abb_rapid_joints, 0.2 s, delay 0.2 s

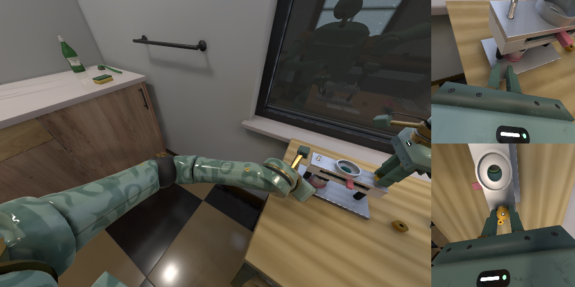R joints 138 43 -130 90 142 -89 160, 573 -293 125, 0 2 -100, 99 -16 0, 25. L joints 74 8 -78 98 44 -74 -111, 561 -134 31, 59 -53 -61, -66 -75 1, 14. Torso joints 198. Base. Camera 208 30 437, 69 28 -66, 37 -93 0
T_ROB_R: MoveAbsJ [138.3,42.8,-130.0,89.6,141.8,-89.1,160.3], vmax, fine, tool0;
T_ROB_R: g_MoveTo 24.7;
T_ROB_L: MoveAbsJ [74.1,8.1,-77.5,98.5,44.2,-73.9,-110.5], vmax, fine, tool0;
T_ROB_L: g_MoveTo 14.0;
Set_torso [197.8];
Set_base [0.0,0.0,0.0];

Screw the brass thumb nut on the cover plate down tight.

T_ROB_R: MoveAbsJ [132.8,45.3,-120.8,89.0,139.9,-95.3,128.5], vmax, fine, tool0;
T_ROB_R: g_MoveTo 37.7;
T_ROB_L: MoveAbsJ [74.0,8.0,-77.7,97.9,44.5,-73.7,-110.7], vmax, fine, tool0;
Set_base [0.1,0.0,0.0];
